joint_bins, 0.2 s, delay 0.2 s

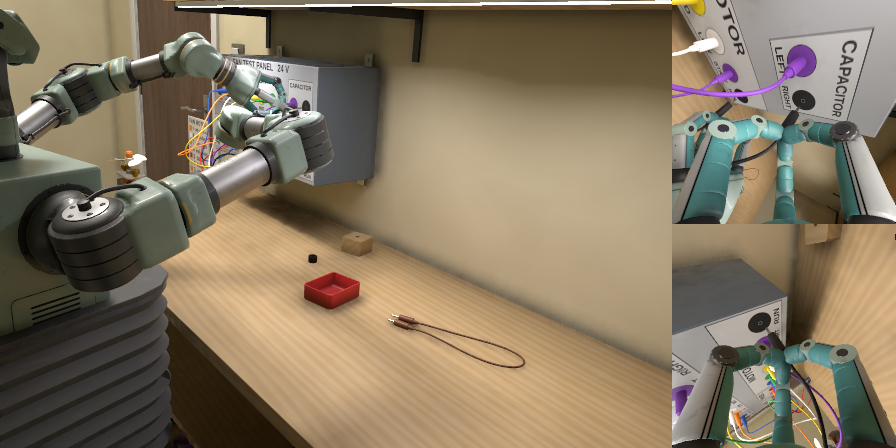R joints 106 11 -99 87 -154 76 103, 698 44 221, 84 17 -51, -50 60 -62, 0, tips 0 -6 131, 9 3 133, -9 3 133. L joints 111 28 -84 81 -119 62 43, 705 59 360, 75 -44 -49, 61 19 77, 1, tips 0 6 130, 9 -4 133, -9 -4 133. Torso joints 239. Base. Camera -334 -864 533, 77 56 -31, 60 -80 5

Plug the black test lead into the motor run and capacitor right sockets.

130 126 120 128 121 127 137 0 128 128 128 128 128 128 128 128 128 127 126 128 123 130 127 125 0 128 128 128 128 128 128 128 128 128 128 128 128 128
